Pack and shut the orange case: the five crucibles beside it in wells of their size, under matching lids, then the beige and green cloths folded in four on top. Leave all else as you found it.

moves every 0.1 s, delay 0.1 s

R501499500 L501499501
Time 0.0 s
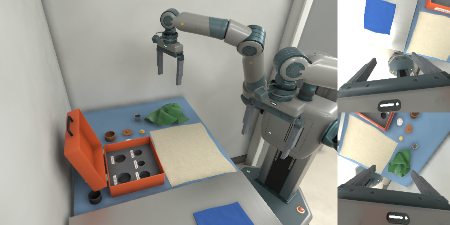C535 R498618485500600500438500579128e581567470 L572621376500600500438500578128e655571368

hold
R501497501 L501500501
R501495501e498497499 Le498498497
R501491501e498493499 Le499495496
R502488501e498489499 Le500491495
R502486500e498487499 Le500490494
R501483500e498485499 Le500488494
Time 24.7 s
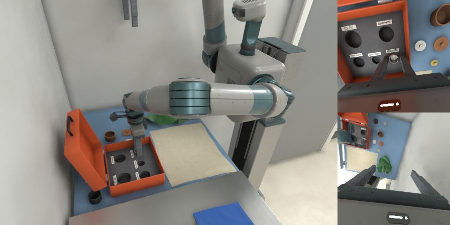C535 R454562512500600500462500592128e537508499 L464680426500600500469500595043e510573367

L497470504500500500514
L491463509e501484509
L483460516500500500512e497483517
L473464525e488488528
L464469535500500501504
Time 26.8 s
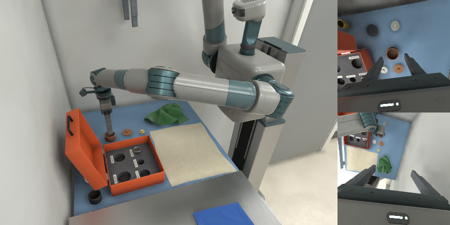C535 R454562512500600500462500592128e538508499 L427672457500600500469500595076e492583407

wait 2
L501501499500500500497
L501504499500500500496
L500509498
L500513497500500501496
L500516497
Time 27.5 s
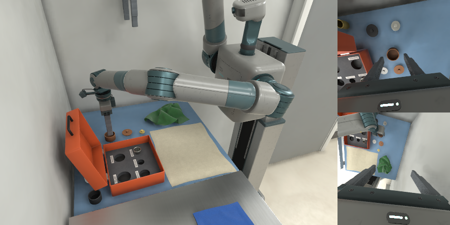C535 R454562512500600500462500592128e538508499 L426674457500600500469500595067e492584407

L500517497
L500516498
L501515499
L501512500
L501508500
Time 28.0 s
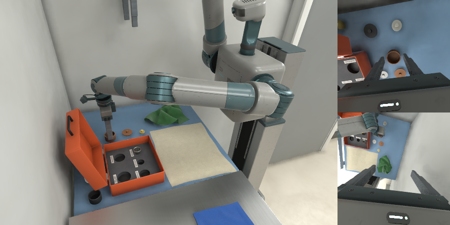C535 R454562512500600500462500592128e538508499 L426680456500600500469500595068e491588407

L501504500
hold
hold
hold
L501499500500500500496
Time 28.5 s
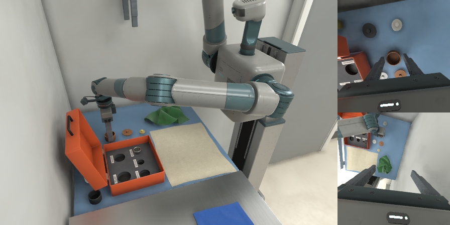C535 R454562512500600500462500592128e538508499 L426682456500600500469500595068e491590407

hold
L501499500500500500496
hold
L502499500500500500496
hold
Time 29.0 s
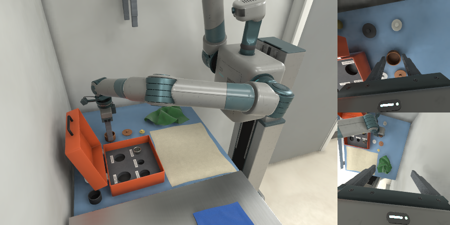C535 R454562512500600500462500592128e538508499 L426682456500600500469500595055e491590407

L501499500500500500496
hold
L501499499500500500496
hold
hold
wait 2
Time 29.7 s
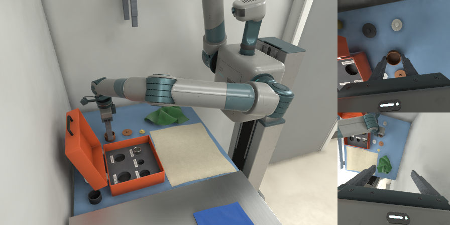C535 R454562512500600500462500592128e538508499 L426682456500600500469500595051e491590407

hold
L502494500
L502488500
L502477500
L503468499
L506459496
L510455491e508472489
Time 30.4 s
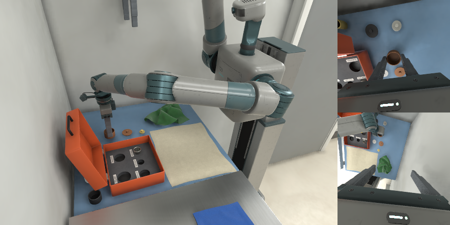C535 R454562512500600500462500592128e538508499 L426676456500600499469500595051e492587406

L516454482e512468479
L522457471e516466469
L526464460
L528472450
L529483443
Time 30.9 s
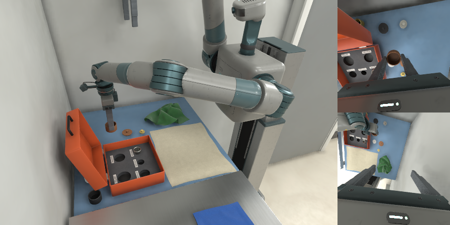C535 R454562512500600500462500592128e538508499 L432660447499600499469500595051e497574397

L528491438
L528496435e528493444
L528498433e530494446
L527498433e532496448
L527499434e533499450
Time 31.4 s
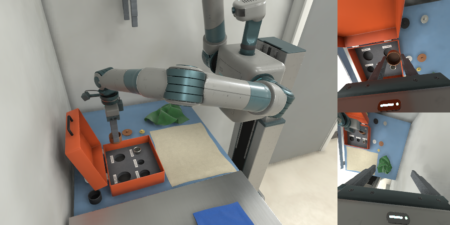C535 R454562512500600500462500592128e537508499 L442657422499600500469500595051e507568375

L526502437e532503453
L524505441e530505458
L520511450e525508465
L516517459e518511473
L512523471e510514481
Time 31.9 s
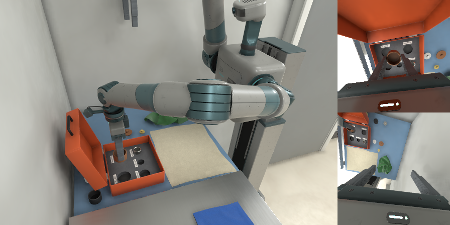C535 R454562512500600500462500592128e537508499 L451659399500600500469500595051e520568356

L508526481e504515488
L505527490
L503526496
L501521499
L501516501
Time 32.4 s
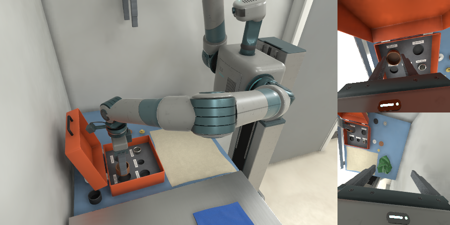C535 R454562512500600500462500592128e537508499 L453669392500600500469500595051e522573351

hold
hold
hold
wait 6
L501500501
L501502501
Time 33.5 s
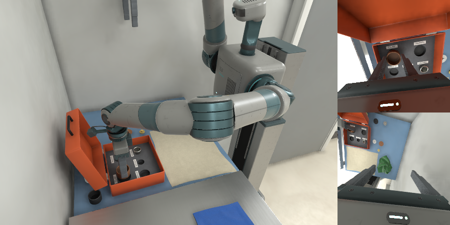C535 R454562512500600500462500592128e537508499 L453673393500600500469500595051e522576351

L501505500
L502506500
L502506500
L501505501
L501503501
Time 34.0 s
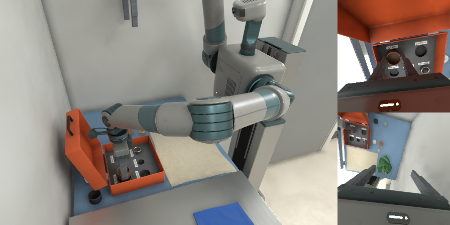C535 R454562512500600500462500592128e537508499 L454675392500600500469500595051e521577350

hold
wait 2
L501500501
L501501500
L501503500
L501505500
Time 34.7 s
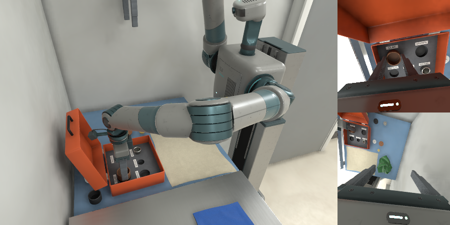C535 R454562512500600500462500592128e537508499 L454676392500600500469500595051e521577350

L501507501
L501508501
L500508501
L501507501
L501506501
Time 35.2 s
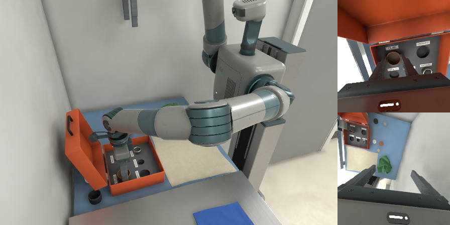C535 R454562512500600500462500592128e537508499 L454679392500600500469500595051e521579350

L501505501
hold
hold
hold
hold
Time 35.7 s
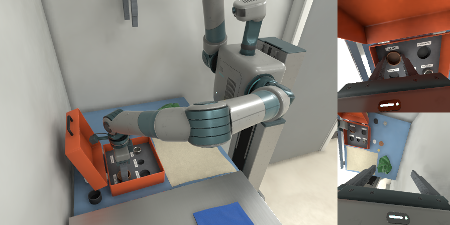C535 R454562512500600500462500592128e537508499 L454680392500600500469500595051e520580350

L501502501500500500490
hold
L501501501500500500510
L501500501500500500505
L501500501500500500503
L501497501
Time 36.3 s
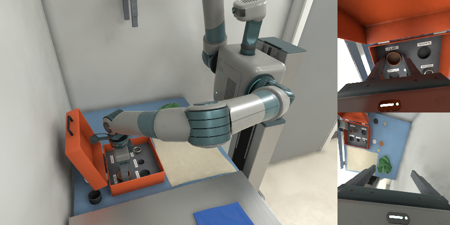C535 R454562512500600500462500592128e537508499 L454681392500600500469500595056e520580350

L501496501
L501496501
L501491501e500495502
L500481501e502490502
L500469501e505483502
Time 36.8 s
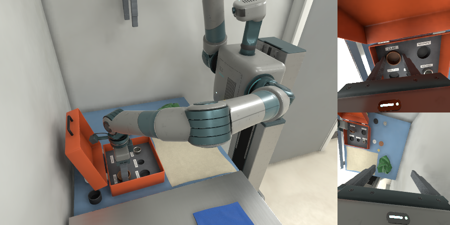C535 R454562512500600500462500592128e538508499 L454680392500600500469500595059e520580350

L500457501e507479502
L501455501e507479502
L501459501e506482502
L501471501e504488502
L501482501
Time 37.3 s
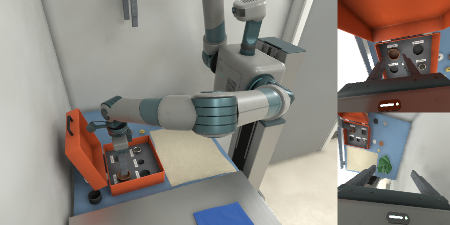C535 R454562512500600500462500592128e537508499 L454666392500600500469500595059e523572351

hold
hold
hold
hold
hold
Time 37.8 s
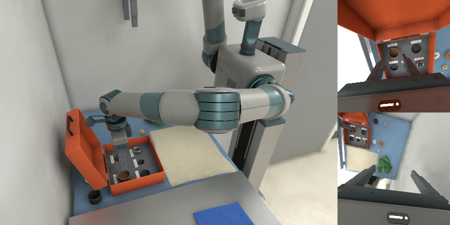C535 R454562512500600500462500592128e537508499 L454662392500600500469500595059e524570351

L502495502500498501500
L503489504500495501496
L505480506500490502500
L507472509500485503495
L509465511500481504500
L510460512500479504497e513471506
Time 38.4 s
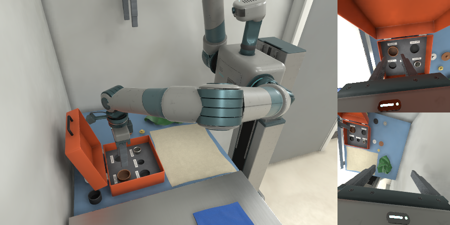C535 R454562512500600500462500592128e537508499 L455657394498600500461500592050e526567351

L509459512499478505500
L508459512499477505500
L504463512499477505500
L500466510499477506500
L495471508498477507500
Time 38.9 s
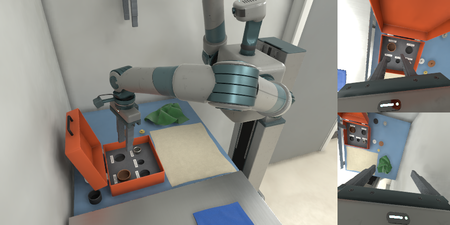C535 R454562512500600500462500592128e537509499 L458642398492600497436497577047e532555353

L492474507497478508500
L490477506497478508500
L488478506497478508500e499478521
L488479506497478509500
L488478505496478509500
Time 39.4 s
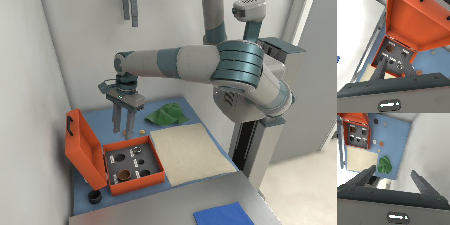C535 R454562512500600500462500592128e537509499 L454633400484598491417492555047e533547359

L488478505496478509500
L488478505496478509500
L488478505497478509500
L488478505497478509500
L489478504497478508500e493489524
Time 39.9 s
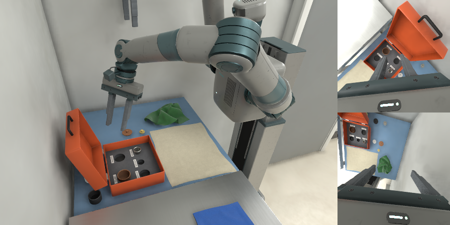C535 R454562512500600500462500592128e537508499 L449625402477595480406483529047e533538368

L489478504496478508500e490494522
L489478504496478508500
L489478505496478509500
L489478505496478509500
L490478505496478509500
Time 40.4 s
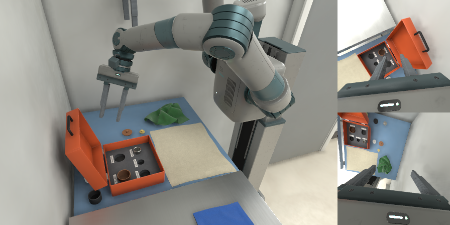C535 R454562512500600500462500592128e537508499 L445617403474592469404473501047e530534377

L489478504497479509500
L487480502497480508496e488499526
L481483499497483508500e484505522
L474487495497487507496e480510519
L464492490498491506500e475518513
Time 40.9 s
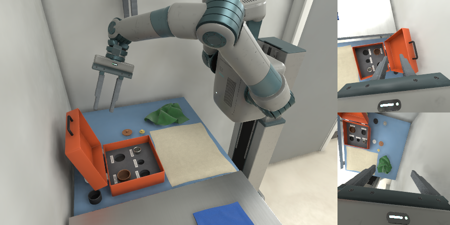C535 R454562512500600500462500592128e537509499 L440609404475587458410463476043e527532388

L457496486498495505496e470528506
L454499484
L455501483499500503496
L463500485499500503500
L473499489
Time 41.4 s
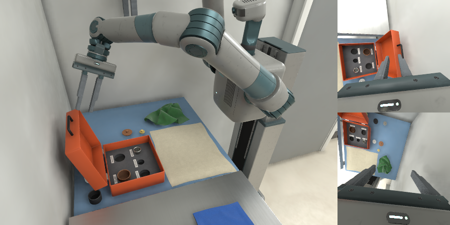C535 R454562512500600500462500592128e537508499 L424607400474585454415457470031e517541392

L485499494
hold
L498499499
hold
hold
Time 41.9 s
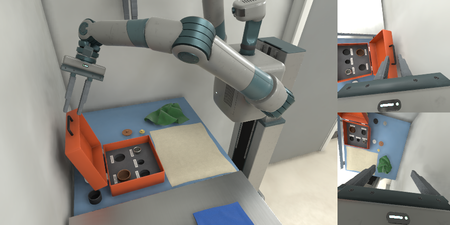C535 R454562512500600500462500592128e538508499 L416607397472584454416455470031e513545393

hold
L500502499500500501496
L499505497
L498509494500500500496
L497512492
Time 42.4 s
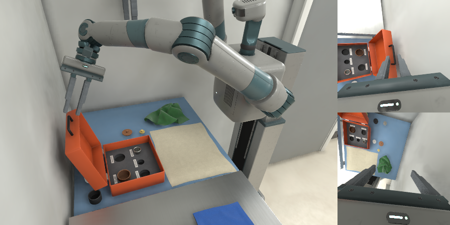C535 R454562512500600500462500592128e537508499 L416608397471584454416455470027e513545393

L496513492500500500497
L496513492
L497512493
L497512493
L498510494
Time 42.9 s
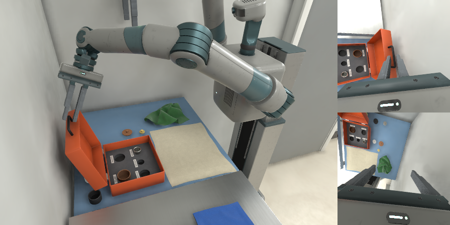C535 R454562512500600500462500592128e537508499 L414613394471584454416455470020e512548391

L498507495
hold
L500501499
L501500500
hold
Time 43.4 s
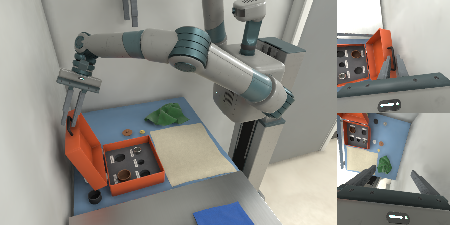C535 R454562512500600500462500592128e537508499 L413616392471584454416455470020e511550391

hold
hold
hold
L502500500
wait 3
L502500500499500500497
hold
L502499500500500500497
L501499500
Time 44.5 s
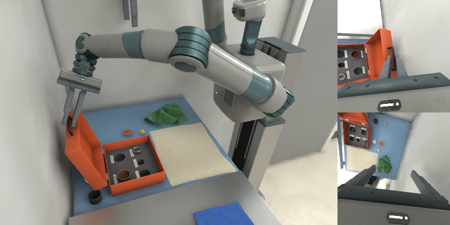C535 R454562512500600500462500592128e537508499 L413617392471584453416455470014e511550390

L501499501500500500497
hold
L501499501500500500497
hold
hold
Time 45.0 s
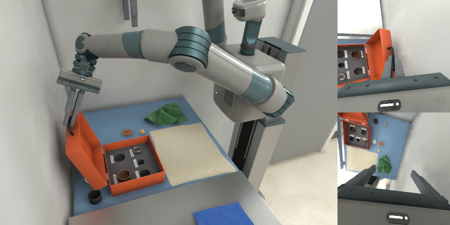C535 R454562512500600500462500592128e537508499 L413616392471584453416455471008e511550391

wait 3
L506498502
L510496504500500501500
L518494506
L525492509500500502500
L531491511500500502500
L535492513499500503500
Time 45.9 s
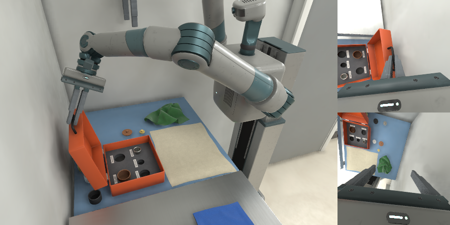C535 R454562512500600500462500592128e538508499 L417615393470583453416454471008e514547389

L537493513e521478494
L538495514499500503500
L538497514
L538498514499500502500
L538500514499500502500
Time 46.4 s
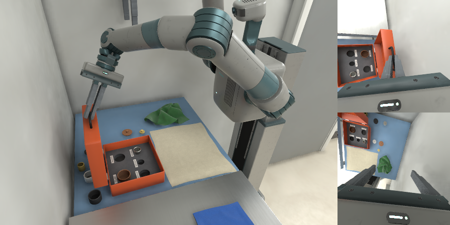C535 R454562512500600500462500592128e537508499 L430613398467581452418450472008e523537386

L538502514499500502500
L538504514499500502500
L538506514499500502500e515486500
L537508513499500503500
L537509513
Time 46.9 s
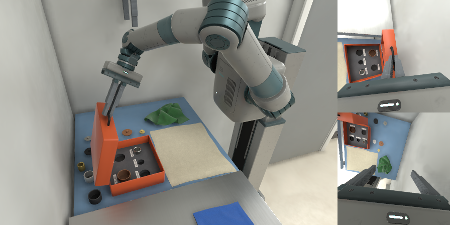C535 R454562512500600500462500592128e537508499 L444614403464579451420446472008e530531384

L536511513499500502500
L536513513499500502500
L535515512499500502500
L534516512499500502500e504494509
L533517512
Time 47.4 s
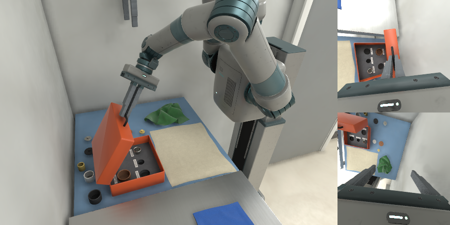C535 R454562512500600500462500592128e537508499 L458619408461577450423443473008e534527385

L530517511499500501500
L524515509
L518511506
L512506504
hold
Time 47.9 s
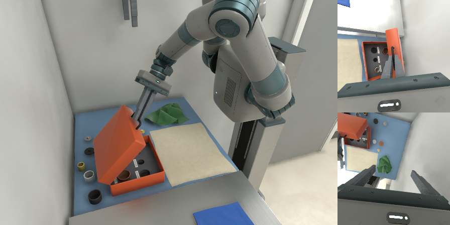C535 R454562512500600500462500592128e537508499 L468625411459576450424441473008e535525387

hold
hold
hold
L505501502499500500500
L508504503
L514510505
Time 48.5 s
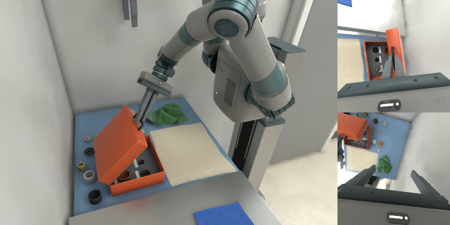C535 R454562512500600500462500592128e537508499 L470627412459576450424442473008e535525388

L518515506
L522520508
L524524508e488505512
L524527508e485506514
L523529508e483508516
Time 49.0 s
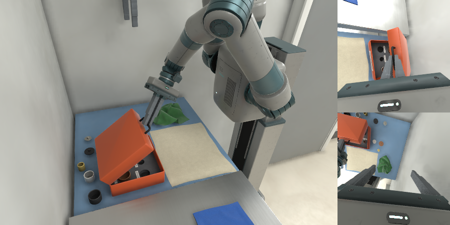C535 R454562512500600500462500592128e537508499 L476634414459576450424441473008e532526390

L522530508e480511515
L521532507e478514516
L519532507e476516516
L517533506e475519516
L516534506e474521516
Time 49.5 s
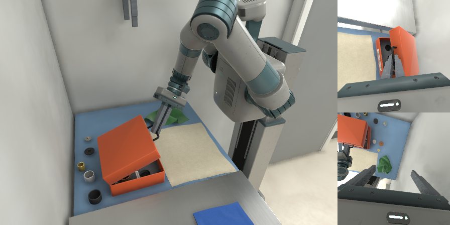C535 R454562512500600500462500592128e537508499 L484646417459576450424441473008e525530396

L514533505e474523515
L512531504e475523514
L510527503e478521512
L508523503e482519510
L506519502e485516508
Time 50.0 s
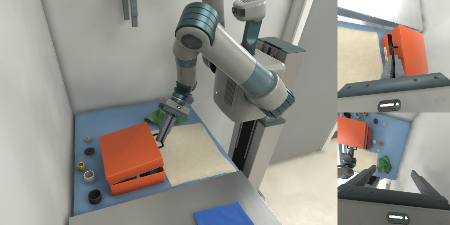C535 R454562512500600500462500592128e537508499 L488659418459576450424441473008e516538402

L505516502
L505513502
L504512501
L504512501
L503509501
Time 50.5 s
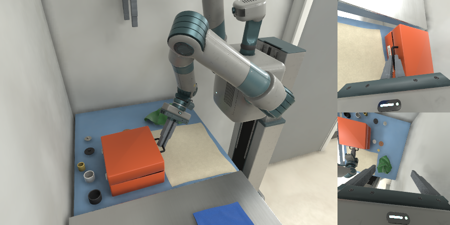C535 R454562512500600500462500592128e537508499 L490665419459576450424441473008e511544405

L503506501
hold
hold
hold
hold
hold
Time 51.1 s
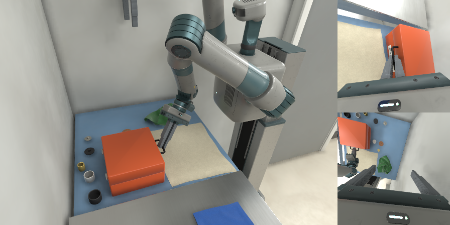C535 R454562512500600500462500592128e537508499 L490667419459575449424440473008e509546406

L503502501500500499506
hold
L501499500500500499505
L501498500
L501497500
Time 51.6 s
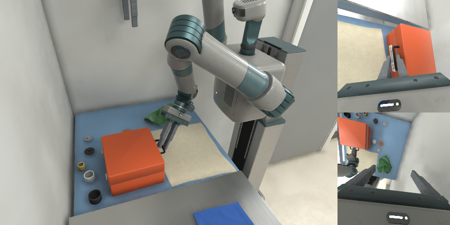C535 R454562512500600500462500592128e537508499 L490667419459576449424441473019e509547406

L501497500
L501496501
L503493503
L505489506
L508484509
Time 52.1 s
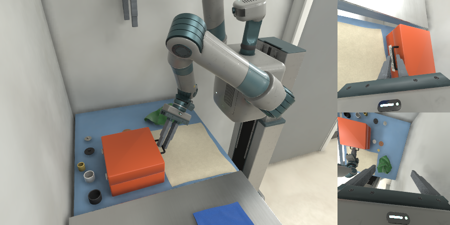C535 R454562512500600500462500592128e537508499 L490666419460576449423442473019e510545406

L509480511500501500503e512482506
L507478510500503499500
L504478507501505496505
L498479501502509493500
L492481495502512490506
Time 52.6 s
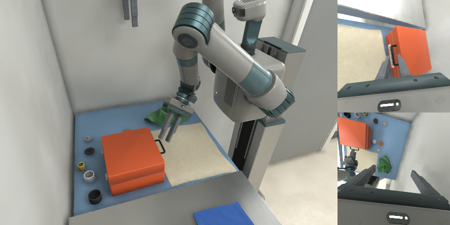C535 R454562512500600500462500592128e537508499 L493659423460577451421443476027e514539407

L487482490503516488500
L485483488503517487506
L485484487503518486500e528494448
L484484487503518486505e527497452
L484484487503519485500
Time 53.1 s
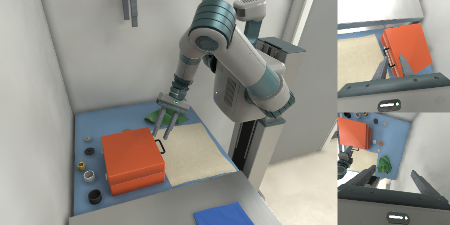C535 R454562512500600500462500592128e537508499 L487652419464585462410458491044e524534389

L484483487503519486505
L483484486503519486500
L482486485503519487503
L479489483502520488500
L477493480502521489500
